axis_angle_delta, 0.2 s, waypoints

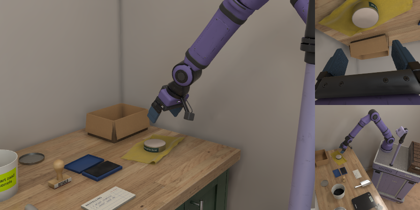R 794 343 144, 43 32 -84, -59 80 0, 94. Camera -335 513 500, 95 -13 -27, -13 -99 1

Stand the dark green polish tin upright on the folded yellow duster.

position: -0.8 -0.5 1.3; rotation: -0.71 0.69 -0.12 0.1
